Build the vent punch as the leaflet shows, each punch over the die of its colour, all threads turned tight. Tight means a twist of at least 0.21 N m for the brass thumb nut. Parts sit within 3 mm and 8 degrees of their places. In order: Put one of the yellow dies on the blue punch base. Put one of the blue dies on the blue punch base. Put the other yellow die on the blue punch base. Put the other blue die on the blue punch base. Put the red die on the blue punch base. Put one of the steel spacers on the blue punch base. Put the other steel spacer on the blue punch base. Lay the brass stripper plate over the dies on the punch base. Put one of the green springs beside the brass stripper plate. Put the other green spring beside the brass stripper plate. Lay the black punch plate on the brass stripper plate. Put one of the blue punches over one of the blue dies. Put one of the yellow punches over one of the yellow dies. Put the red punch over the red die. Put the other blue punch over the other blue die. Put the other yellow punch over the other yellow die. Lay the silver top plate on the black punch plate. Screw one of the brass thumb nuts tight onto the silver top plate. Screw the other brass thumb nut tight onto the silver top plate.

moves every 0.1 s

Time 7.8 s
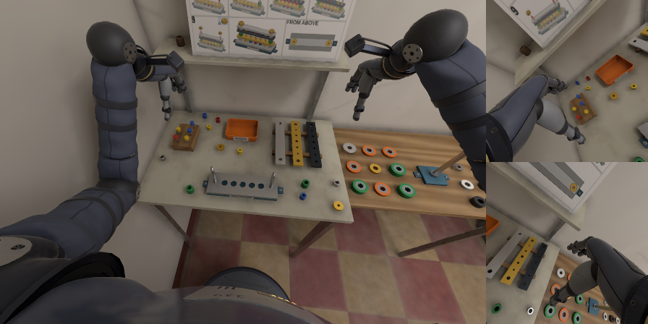C554 R570586359500600500519500598096t515488623i521606624m504606625r487607622l472604602e611577280 L448593367500600500481500402096t515512623i521394624m504394625r487393622l472396602e421610305

hold
B496500499
B486500495
B473500490
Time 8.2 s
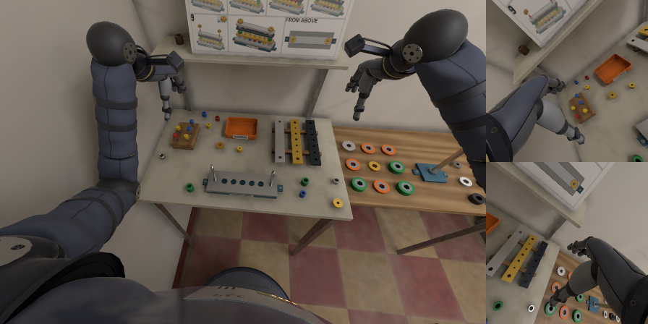C554 R570587358500600499519501598096t515488623i521606624m504606625r487607622l472604602e611577281 L448593366500600499481499402096t515512623i521394624m504394625r487393622l472396602e421610305

B460501484
B450501480
B443501479
R500499498 L500499499 B439501479
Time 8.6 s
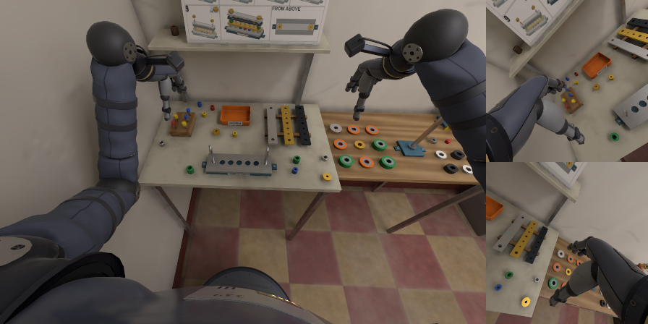C554 R570586359500600500519500598096t515488623i521606624m504606625r487607622l472604602e611577285 L448593367500600500481500402096t515512623i521394624m504394625r487393622l472396602e421610308

B438501477
L500500500 B441501478
B447501480
B456501483
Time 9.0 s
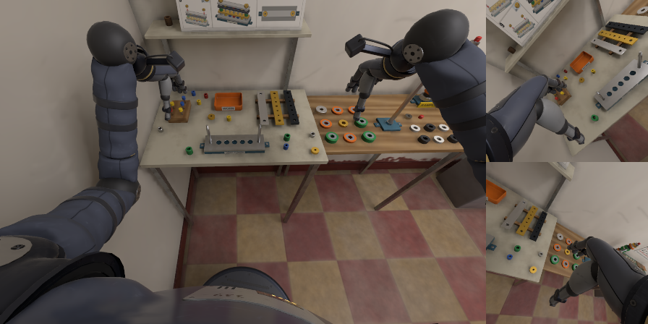C554 R570586359500600500519500598096t515488623i521606624m504606625r487607622l472604602e611577284 L448592367500600500481500402096t515512623i521394624m504394625r487393622l472396602e421610308

B468501488
R499502504 L499502503 B481500494
B493500497
B500500490
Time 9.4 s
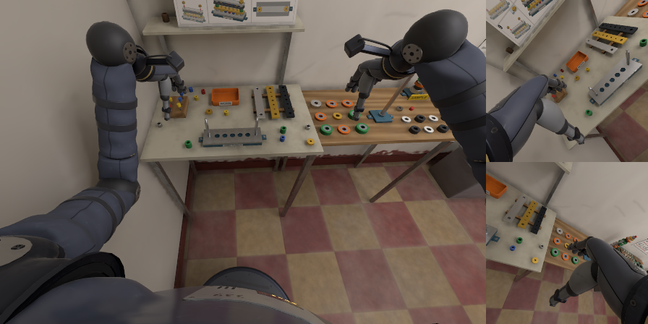C554 R570586359500600500519500598096t515488623i521606624m504606625r487607622l472604602e611577281 L448593367500600500481500402096t515512623i521394624m504394625r487393622l472396602e421610305

B502500475
R503500500 L503500500 B501500458
B500500445
R503499497 L503498498 B500500436
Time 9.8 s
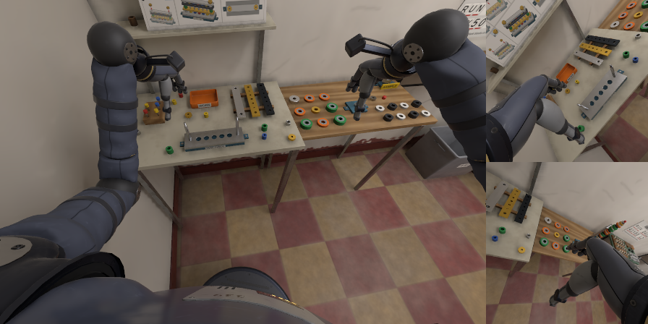C554 R570586359500600500519500598096t515488623i521606624m504606625r487607622l472604602e609577283 L449593367500600500481500402096t515512623i521394624m504394625r487393622l472396602e419610303

L501499500 B500500431
B500500428
R500500500 B500500428
B500500432
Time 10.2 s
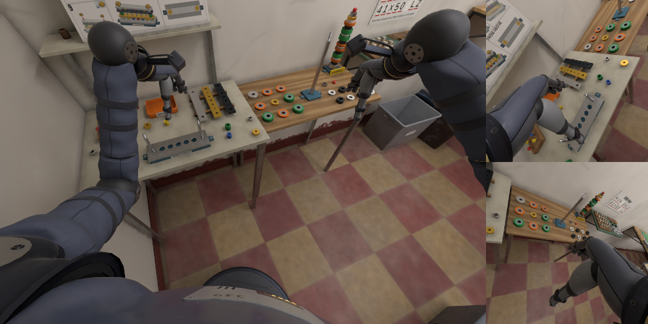C554 R570586358500600500519500598096t515488623i521606624m504606625r487607622l472604602e609577283 L449593367500600500481500402096t515512623i521394624m504394625r487393622l472396602e419610303

B500500439
B500500449
R498500500 B500500462
L498501500 B500500476
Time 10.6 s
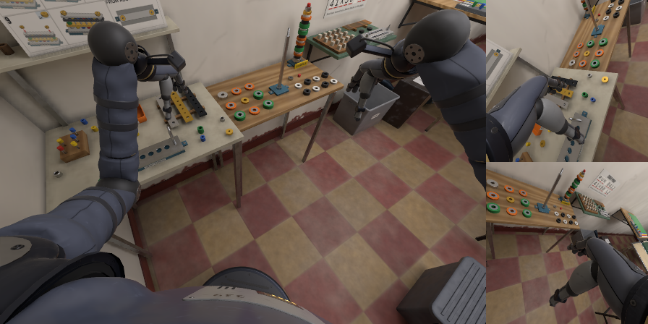C554 R570586358500600500519500598096t515488623i521606624m504606625r487607622l472604602e610577281 L449593367500600500481500402096t515512623i521394624m504394625r487393622l472396602e420610305

R498500501
R497500501 L497500499 B507500499
B519500501
B532500500
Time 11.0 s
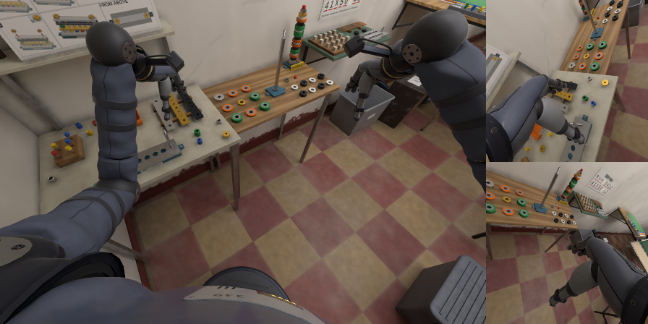C554 R570585359500600501519499598096t515488623i521606624m504606625r487607622l472604602e611577280 L448592367500600501481501402096t515512623i521394624m504394625r487393622l472396602e421610305

R502503506 L502503506 B543500499
B552500499
B559500498
B563500498
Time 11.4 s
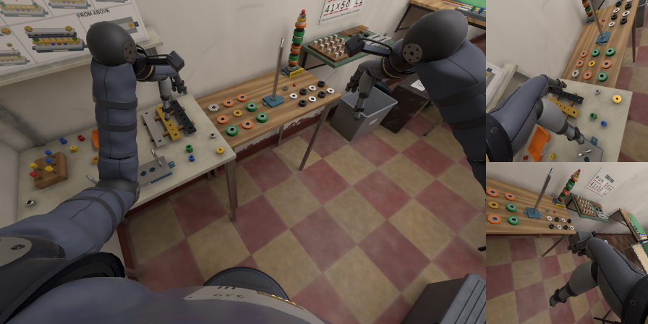C554 R570586359500600500519500598096t515488623i521606624m504606625r487607622l472604602e610577277 L448593367500600500481500402096t515512623i521394624m504394625r487393622l472396602e420610302

B564500498
B563500498
B559500498
B552500499
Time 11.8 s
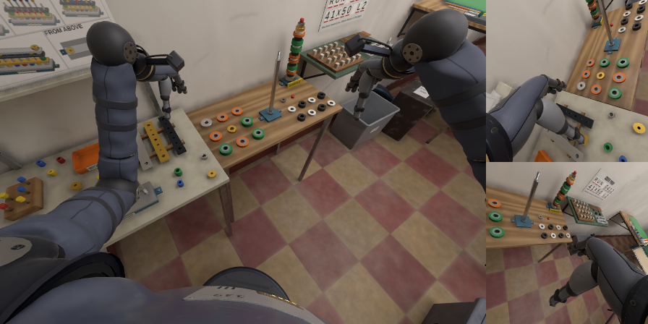C554 R570586359500600500519500598096t515488623i521606624m504606625r487607622l472604602e610577277 L448593367500600500481500402096t515512623i521394624m504394625r487393622l472396602e420610302

B543500499
B533500499
B520500500
hold
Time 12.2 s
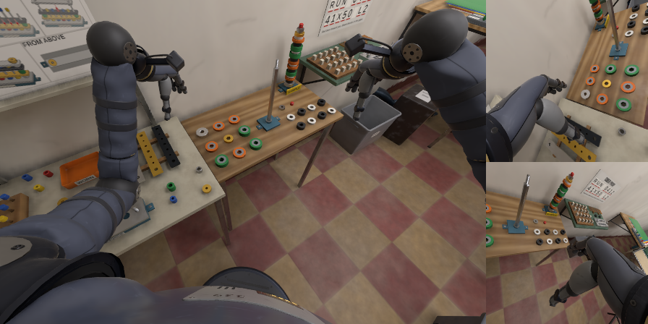C554 R570586358500600499519501598096t515488623i521606624m504606625r487607622l472604602e610577279 L448593366500600499481499402096t515512623i521394624m504394625r487393622l472396602e421610304

hold
B500500500
R500497499 L500497499
R501494503e500492500 L500494503e500492500
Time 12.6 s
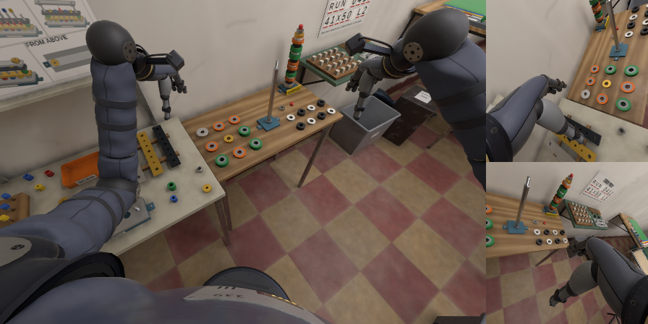C554 R570585359500600500519500598096t515488623i521606624m504606625r487607622l472604602e611577281 L448592367500600500481500402096t515512623i521394624m504394625r487393622l472396602e421610306

R500486502e500484500 L500486502e500484499
R499477498e500478500 L500477499e500478500
R499472497e500476501 L500472497e500475503
R500474499e500476501 L500474499e500476503
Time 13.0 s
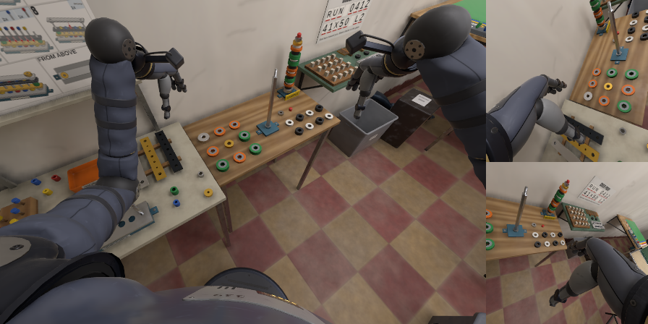C554 R570584359500600500519500598096t515488623i521606624m504606625r487607622l472604602e611577281 L448591367500600500481500402096t515512623i521394624m504394625r487393622l472396602e421610306

R501479501e500479501 L500479501e500479501
R501481501e500481500 L500482501e500481500
R500481500e500481500 L500481500e500481500
R499480499e500481500 L500480499e500480500
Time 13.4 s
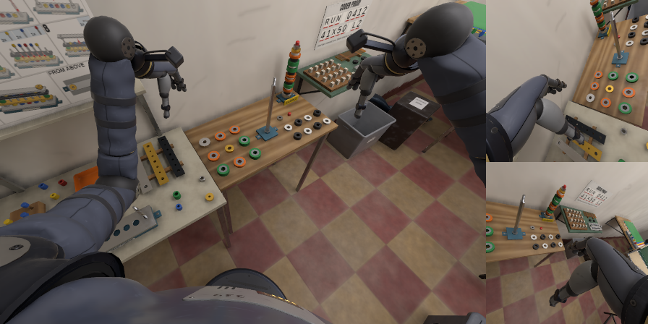C554 R570584359500600500519500598096t515488623i521606624m504606625r487607622l472604602e611577281 L448591367500600500481500402096t515512623i521394624m504394625r487393622l472396602e421610306

R500480499e500480500 L500480499e500480500
R500481500e500480500 L500481500e500481499
R500484501e500482499 L500484500e500482497
R500489500e500487498 L500489500e500487496
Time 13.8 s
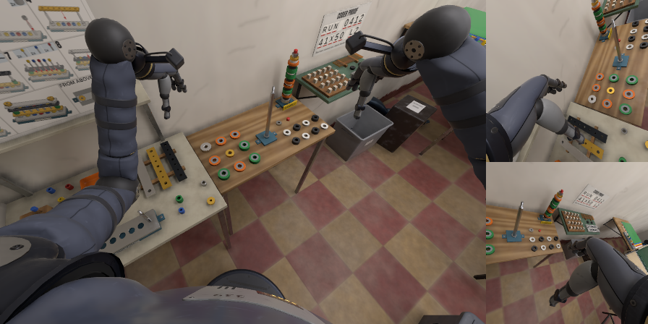C554 R570585359500600500519500598096t515488623i521606624m504606625r487607622l472604602e611577281 L448592367500600500481500402096t515512623i521394624m504394625r487393622l472396602e421610306

hold
hold
L500500500
hold
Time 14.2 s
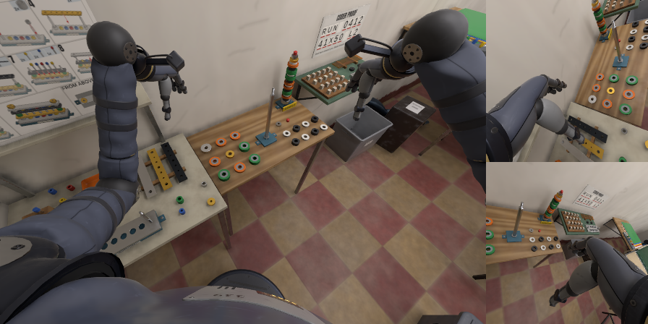C554 R570586359500600500519500598096t515488623i521606624m504606625r487607622l472604602e611577280 L448593367500600500481500402096t515512623i521394624m504394625r487393622l472396602e421610305

hold
hold
Li501500500r500505501
R500500500 Lm501500500r500528499l501515506
Li502500500m502500500r501559478l505546502
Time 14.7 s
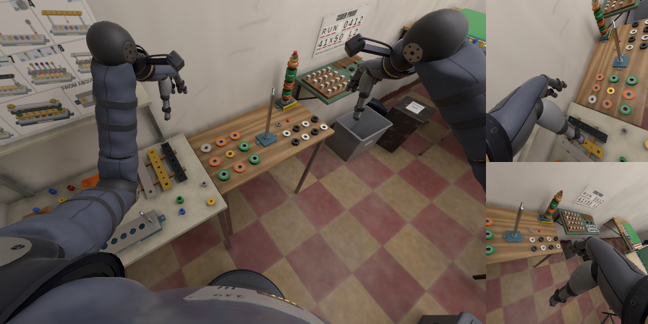C554 R570586359500600500519500598096t515488623i521606624m504606625r487607622l472604602e611577280 L448593367500600500481500402096t515512623i522395624m505394625r487414622l473406607e421610305

Lr502557452l507562477
Lr503531449l505545453
Ll502516461
Ll500500480
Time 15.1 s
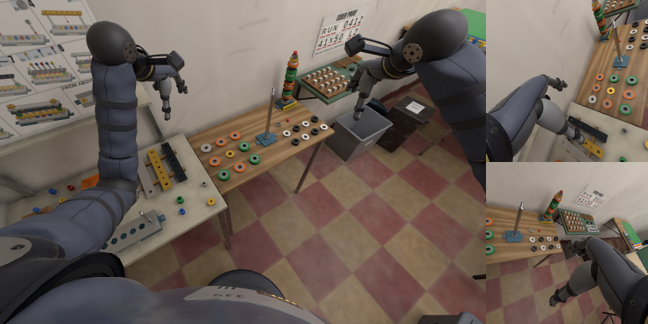C554 R570586359500600500519500598096t515488623i521606624m504606625r487607622l472604602e611577280 L448593367500600500481500402096t515512623i523394624m506394625r490460568l478462564e421610305

hold
L496503498t500494501i500510501m500507500r500500499l501500497e493501496
L486510494t500488501i500515501m500512500e476502487
L475517488t500488501i501513500m500512500e459503475
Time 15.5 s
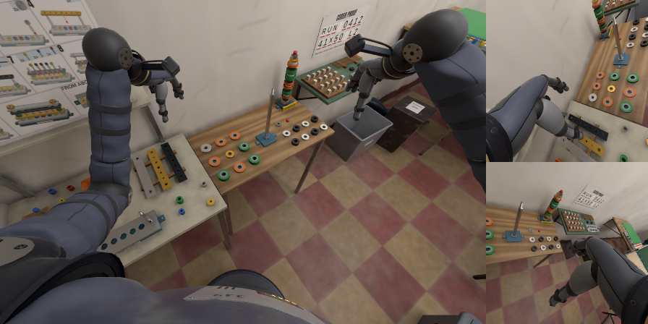C554 R570586359500600500519500598096t515488623i521606624m504606625r487607622l472604602e610577280 L444596365500600500481500402083t515503624i523407625m506403625r490460566l479461560e416610303

L465524484t500487500i501511500m500512500e446502463
L459528482t500488500i500512500m500512500e441499453
L458529481t500487500i500512500m500512500e453500449
L459529481t500488500i500512500m500512500e471506450
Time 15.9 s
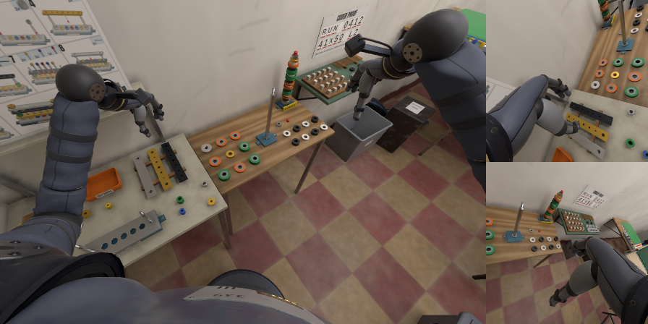C554 R570586359500600500519500598096t515488623i521606624m504606625r487607622l472604602e611577280 L428608358500600500481500402053t515488624i524422625m506418625r490460566l479461560e395611284

L459530482t500489500i500507500m500512500
L459530483t500490500i500505500m500507500
L458530483500499501500t500498500i500504500m500505500
L457531483500497501500t500497500m501503500
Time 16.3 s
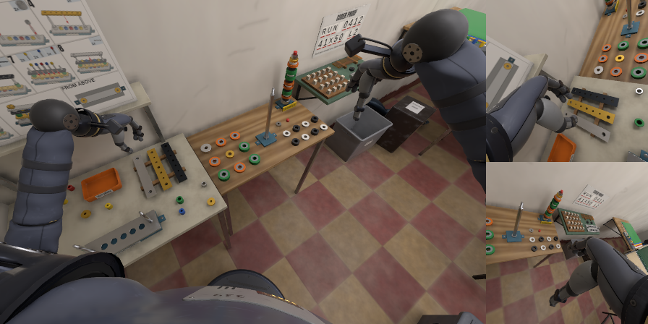C554 R570586359500600500519500598096t515488623i521606624m504606625r487607622l472604602e611577280 L409621350500600500482500402035t515479624i524429625m506428625r490460566l479461560e388615264

L457530483500496502500t500494499i499504499m500504499r500500499l500500499
L458530484500496502500t500499500i500501500m500501500
L459530485500495502500t500499500i500499500
L458530485500495503500t500501500r500500501l501500500
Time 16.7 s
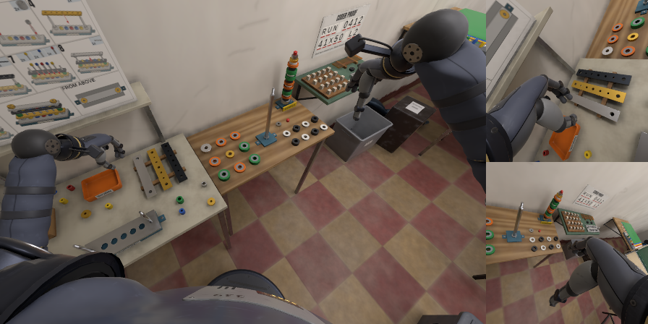C554 R570586359500600500519500598096t515488623i521606624m504606625r487607622l472604602e611577280 L391634344498600500489500401031t515476624i524431625m506430625r490460565l478461559e389617249

L457529485500495503500
L456529486500495502500
L456529487500495502500
L456529488500495503500e504502490
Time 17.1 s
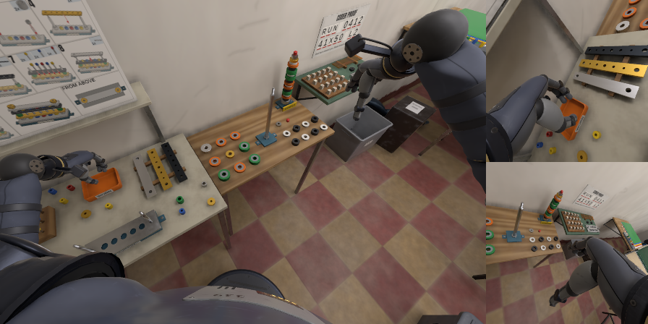C554 R570586359500600500519500598096t515488623i521606624m504606625r487607622l472604602e611577280 L371646338495600500496500400031t515476624i524430625m506430625r490460566l479461559e390617240

L456528489500495503500
L455527489500496502500
L454526490500496502500
L453526492
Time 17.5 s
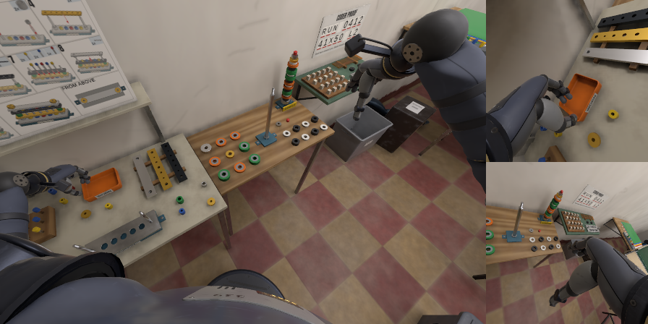C554 R570586359500600500519500598096t515488623i521606624m504606625r487607622l472604602e611577280 L351658333492600499502500400031t515476624i524430625m506430625r490460566l479461559e389616239

L453525493
L452524494500499501500
L453523495
L456521496
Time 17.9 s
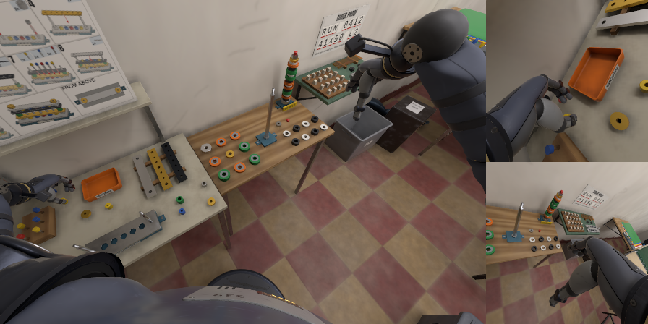C554 R570586359500600500519500598096t515488623i521606624m504606625r487607622l472604602e611577280 L331669331492600499503500400031t515476624i524430625m506430625r490460566l479461559e384613246

L464518497
L475513498
L489506499
hold
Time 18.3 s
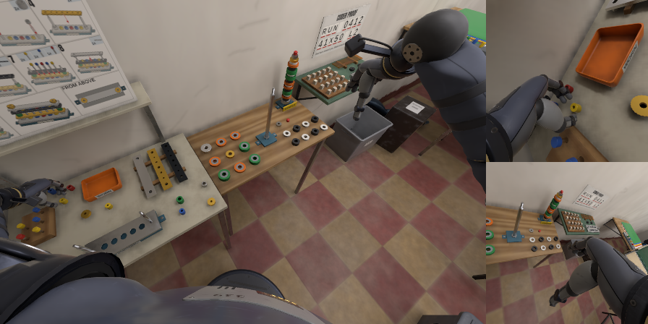C554 R570586359500600500519500598096t515488623i521606624m504606625r487607622l472604602e611577280 L322673330492600499503500400031t515476624i524430625m506430625r490460566l479461559e381609254

hold
hold
L500504501
L500507501
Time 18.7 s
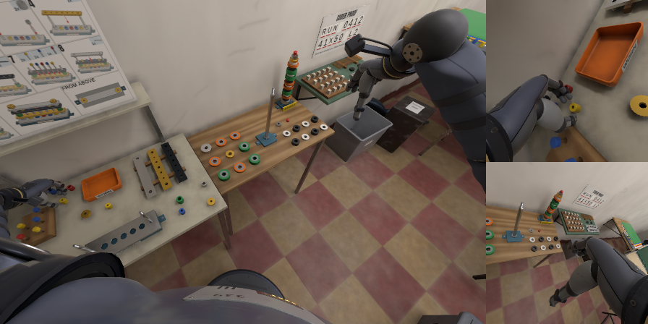C554 R570586359500600500519500598096t515488623i521606624m504606625r487607622l472604602e611577280 L322674331491600499503500400031t515476624i524430625m506430625r490460566l479461559e381609255

L501509501
L501509500t500497500i500504500m500504500
L500507500i500501500m500502500r500500499
L500504499t500493499i500503500m500504499r500500497l500499498
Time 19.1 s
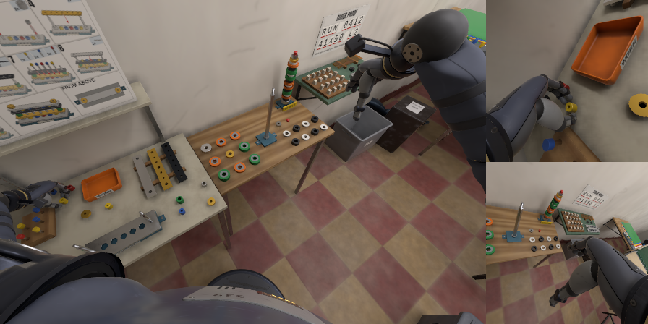C554 R570586359500600500519500598096t515488623i521606624m504606625r487607622l472604602e611577280 L322678331491600499503500400026t515473624i524432625m506433625r490460566l479461559e381610257

L500502499t500499500i500501500m500501500r501500500l500499500
Lt500497499i500503499m500503499r500500499l500500499
Lt500501500i500501500m501500500r500500501l500500501
Lt500496500i500502500m500502500r500500499l500500499
Lt500496501i500505501m500504501r500500501l500500501
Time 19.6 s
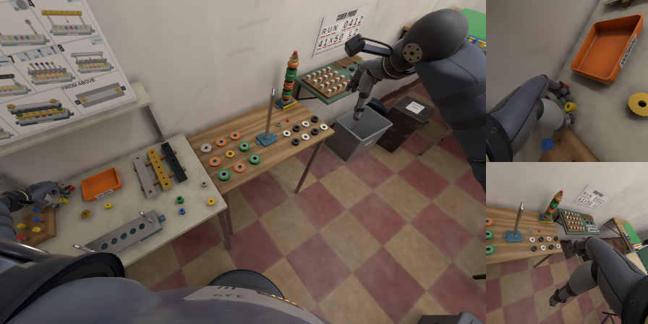C554 R570586359500600500519500598096t515488623i521606624m504606625r487607622l472604602e611577280 L322678331491600499503500400021t515470624i524434625m507435625r490460565l478461559e382610257

Lt500498501i500504501
Lt500497500i500505500m500505500
Lt500499499i500502499m500501499
Lt500494499i499503499m500502499r500500498l501500499
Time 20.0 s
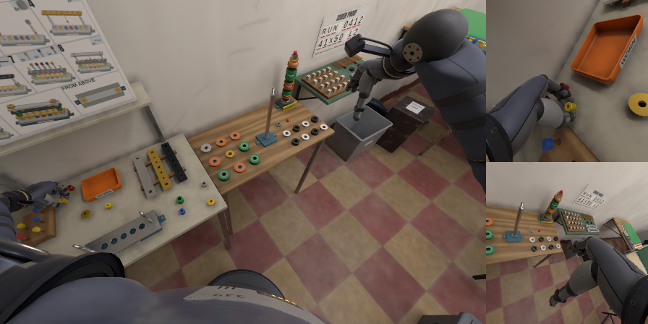C554 R570586359500600500519500598096t515488623i521606624m504606625r487607622l472604602e611577280 L322678331491600499503500400015t515468624i524439626m506439625r490460566l478461559e382610257

L501499500t500494498r500500497l501500497
L507494496m500502499r500500497
L516489491500501500500t501494499i500504499m500503499r500500497l500500497
L531487484501503500500r500500497
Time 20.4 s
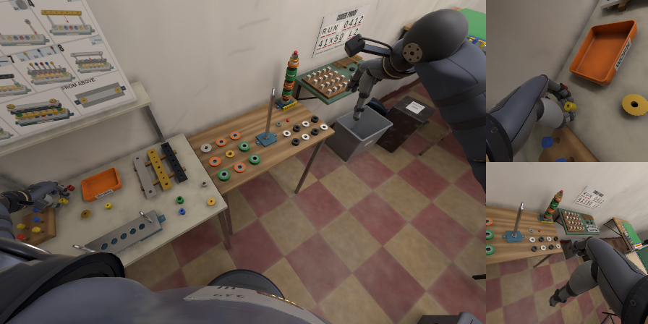C554 R570586359500600500519500598096t515488623i521606624m504606625r487607622l472604602e611577280 L326676329491600499503499400013t515467624i524438626m506439625r490460562l479461556e383611251

L543487478501506500500t501494499r500500497l500499498
L548489475500511500500t500493498i499504499m500503499r500499497l501499498
L549490476500515499500t500492498i499505499m500504499l501499498
L549493476500516499500r500499498l500499498
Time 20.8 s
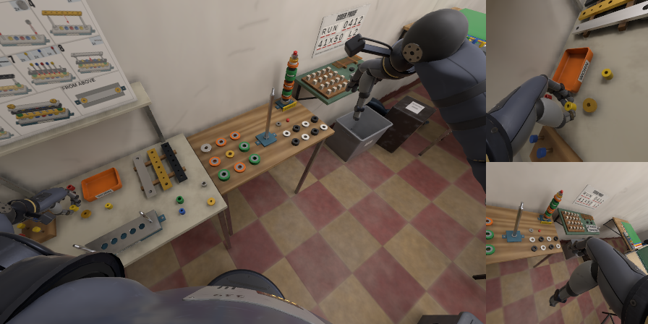C554 R570586359500600500519500598096t515488623i521606624m504606625r487607622l472604602e611577281 L345671319491600501488500401013t515467624i524439626m506439625r490459559l479459553e389615232

L549494476500516499500r500499498
L550495476499517499500l500499498e517500469
L550495475500516499500
L549497473500511499500i499504498r499499499
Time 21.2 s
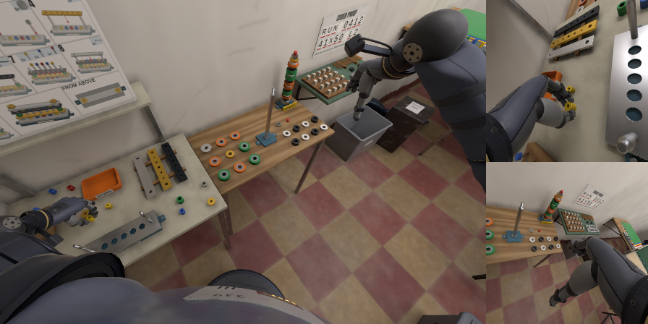C554 R570586359500600500519500598096t515488623i521606624m504606625r487607622l472604602e611577280 L366669308491600503465500406013t515467624i524439626m507439626r490458557l479458551e397615217

L546499471
L536502468500502499500
L523505467
L507508470
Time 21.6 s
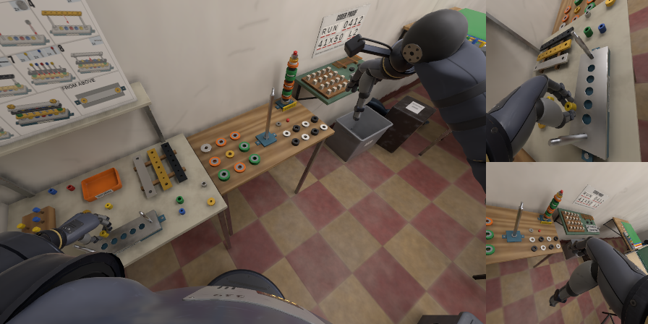C554 R570586359500600500519500598096t515488623i521606624m504606625r487607622l472604602e610577280 L381669295491600504461500408013t515467624i524439625m507439626r490458556l478458551e408613202

L495509477
L493506487
L497502496
hold
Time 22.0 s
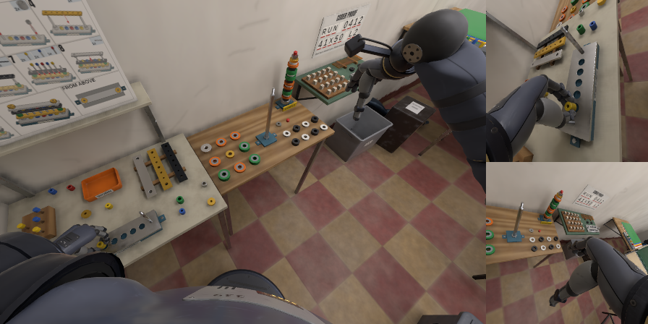C554 R570586359500600500519500598096t515488623i521606624m504606625r487607622l472604602e611577280 L380672288492600504460500408013t515467624i524439625m507439626r490458556l478458551e410611198

hold
L501502500
L501503499
L501503500500502500500
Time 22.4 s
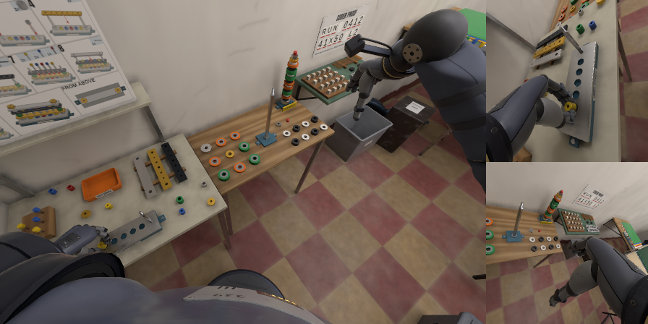C554 R570586359500600500519500598096t515488623i521606624m504606625r487607622l472604602e611577280 L380672288492600504461500408013t515467624i524439625m507439626r490458556l478458551e410611199

L500503500500503500500
L500502500500504500500
L500502500500506500500
L500502500500506500500
